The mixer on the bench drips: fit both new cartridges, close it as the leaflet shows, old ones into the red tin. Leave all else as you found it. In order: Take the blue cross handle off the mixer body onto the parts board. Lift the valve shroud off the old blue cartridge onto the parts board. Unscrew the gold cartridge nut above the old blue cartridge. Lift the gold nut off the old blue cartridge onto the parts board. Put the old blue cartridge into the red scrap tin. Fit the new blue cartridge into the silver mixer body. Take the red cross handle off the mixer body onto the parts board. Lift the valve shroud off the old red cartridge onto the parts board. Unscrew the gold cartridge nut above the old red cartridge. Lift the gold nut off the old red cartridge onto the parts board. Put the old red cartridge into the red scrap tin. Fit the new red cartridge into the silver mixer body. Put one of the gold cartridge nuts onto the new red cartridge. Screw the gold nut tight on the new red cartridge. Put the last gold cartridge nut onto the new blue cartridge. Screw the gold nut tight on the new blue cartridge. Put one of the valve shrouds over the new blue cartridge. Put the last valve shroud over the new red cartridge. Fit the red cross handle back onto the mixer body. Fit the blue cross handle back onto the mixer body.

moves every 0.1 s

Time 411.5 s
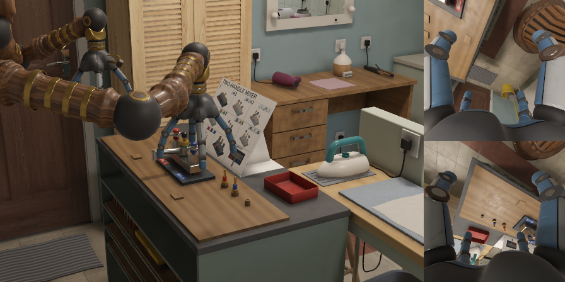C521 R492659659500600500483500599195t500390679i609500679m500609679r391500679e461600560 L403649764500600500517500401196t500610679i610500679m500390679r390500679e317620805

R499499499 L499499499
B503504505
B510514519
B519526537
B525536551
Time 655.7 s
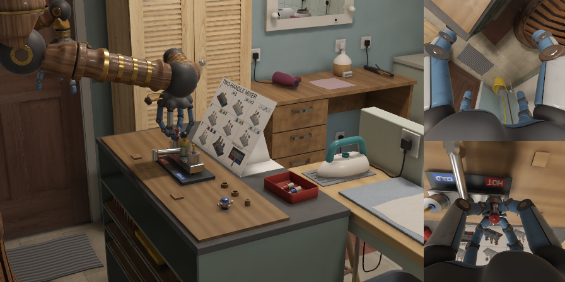C521 R469686774500600500525500597033t500473679i527500678m500526678r474500678e479608670 L360649820500600500543500410196t500610679i610500679m500390679r390500679e265621818

R500482498e502489503
R500475498e503485503
R500470496e504483502
R504474488e506488493
R510480477e509492482
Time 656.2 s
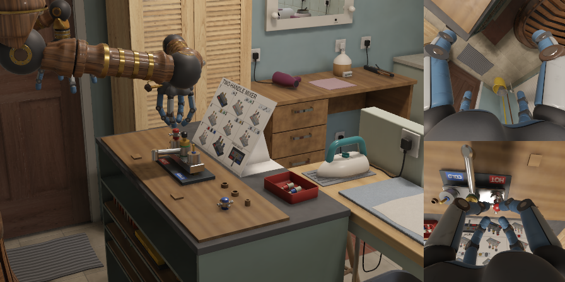C521 R471673771500600500525500597036t500472678i527500679m500528679r472500679e482600668 L360649820500600500543500410196t500610679i610500679m500390679r390500679e265621818

R516487464
R521491454500501500500
R522495449499502500500e511500455
R522497448e509499455
R522499449499501501500e506502455
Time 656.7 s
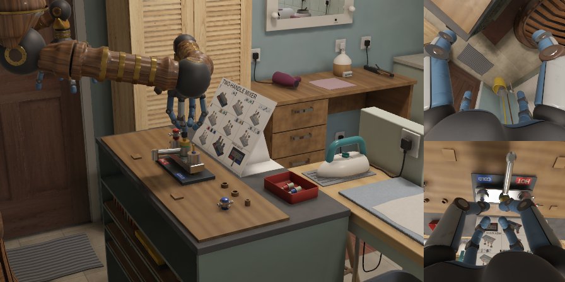C521 R483669745501600500527499596036t500472678i527500679m500528679r472500679e489599643 L360649820500600500543500410196t500610679i610500679m500390679r390500679e265621818

R522500450500502501500e504501453
R522501450e502499454
R522502449499501500500
R522502448
R522503449499501500500e495501456
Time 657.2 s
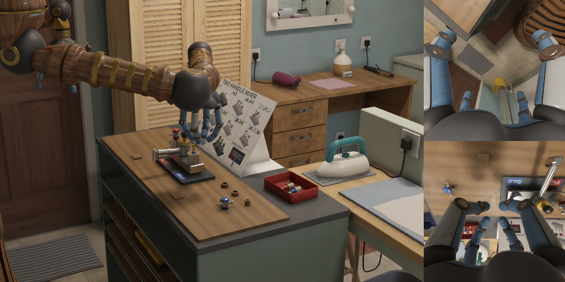C521 R496670717500600501529499596036t500472678i527500679m500528679r472500679e489601615 L360649820500600500543500410196t500610679i610500679m500390679r390500679e265621818

R522505450499502500500e493500457
R522507450e491501459
R521509450500501500500e489502460
R521512450500502500500e487504462
R521517452e486507466
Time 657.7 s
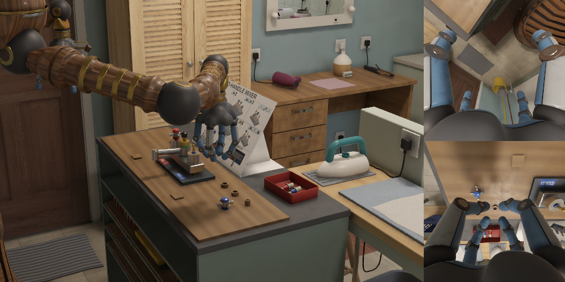C521 R508676690500600501532499595036t500472678i527500679m500528679r472500679e483602590 L360649820500600500543500410196t500610679i610500679m500390679r390500679e265621818

R519523456499501500500e486509471
R514529468e489512482
R508531480e492514491
R504525490e495512497
R500516497e498508501
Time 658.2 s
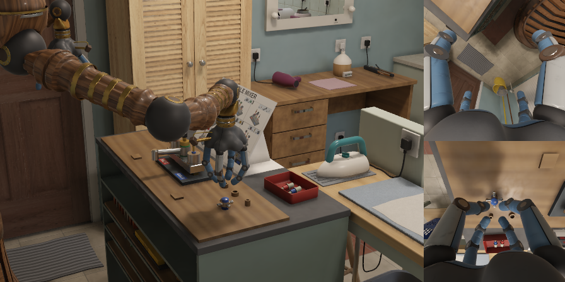C521 R514691677500600500532500595036t500472678i527500679m500528679r472500679e477608580 L360649820500600500543500410196t500610679i610500679m500390679r390500679e265621818

R499507499
hold
hold
R499505499
R499513499
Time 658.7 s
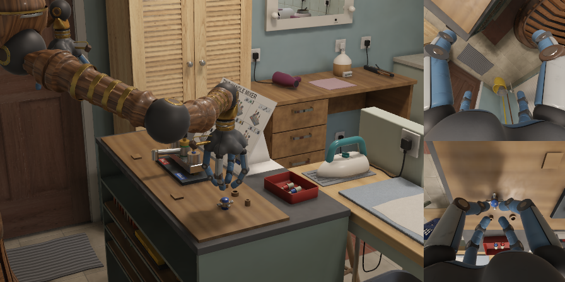C521 R514694677500600500532500595036t500472678i527500679m500528679r472500679e477610581 L360649820500600500543500410196t500610679i610500679m500390679r390500679e265621818

R499522500500499500500
R499528500500498500500
R499529499e497513505
R499528499t500502501i496500500m500497500r503500500e497512504
R499521499t500504501i494500500m500495500r505500500e498510504
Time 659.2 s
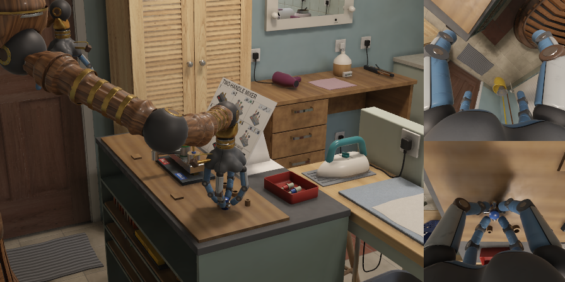C521 R514709677500600499531501595033t500473679i526500679m500527679r474500679e475617583 L360649820500600500543500410196t500610679i610500679m500390679r390500679e265621818

R499513499t500505500i494500500m500495500r506500500
R500505499t500506500i494500500m500495500r506500500
Rt500506500i494500500m500495500r506500500
Rt500506500i493500500m500494500r506500500
Rt500500499i499500499m500494500r501500499
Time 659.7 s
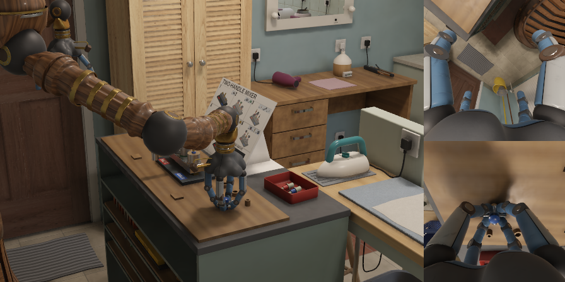C521 R514711677500600500531500595021t500480680i520500681m500520680r480500681e474619583 L360649820500600500543500410196t500610679i610500679m500390679r390500679e265621818

R499500499t500505497i492500496m500495497r507500496
Rt500510494i485500491m500488492r514500492
Rt500515493i479500488m500482489r521500489
Rt500515492i478500487m500481489r521500488
R499495499
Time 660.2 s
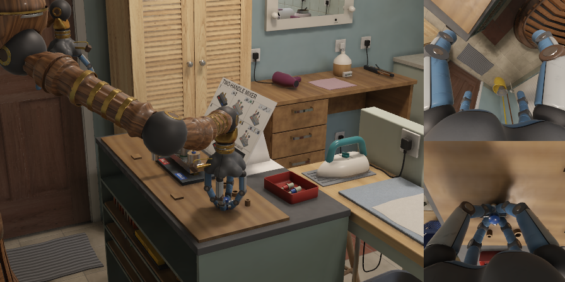C521 R513711677500600500531500595018t500481679i519500680m500519679r481500679e474619583 L360649820500600500543500410196t500610679i610500679m500390679r390500679e265621818

R500488499
R500478500
R498467502
R497458504e507479499
R496453507e510474502
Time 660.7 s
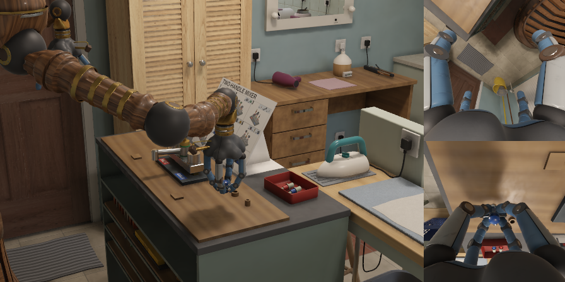C521 R513695679501600500531500595018t500481679i519500680m500519679r481501679e476612582 L360649820500600500543500410196t500610679i610500679m500390679r390500679e265621818

R493453513
R492454519
R490457524
R487463529e514482524
R484469534500501500500t500513493m499481489r520498489e514484528
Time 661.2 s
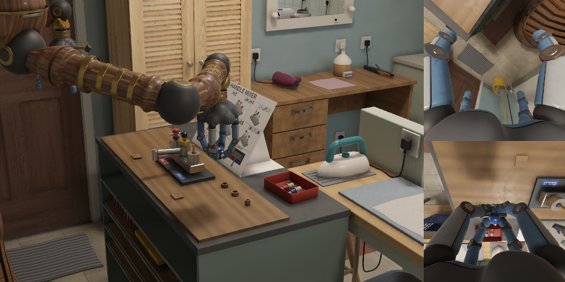C521 R507672692501600500531500595018t500481679i519500680m500519679r481501679e483601589 L360649820500600500543500410196t500610679i610500679m500390679r390500679e265621818

R482474539e513490533
R481480542e513492540
R481487543500501501500e511495541
R481491544e509498543
R480495544501501500500e507499545
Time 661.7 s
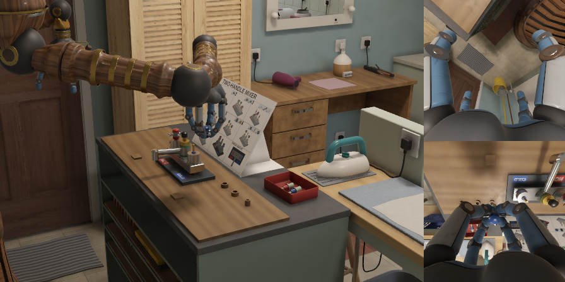C521 R497664717500600499533501594018t500481679i519500679m500519679r481500679e489596611 L360649820500600500543500410196t500610679i610500679m500390679r390500679e265621818

R480498544e504502544
R480500543e502502544
R483502538501501500500e500503539
R486504529e499503531
R491507518
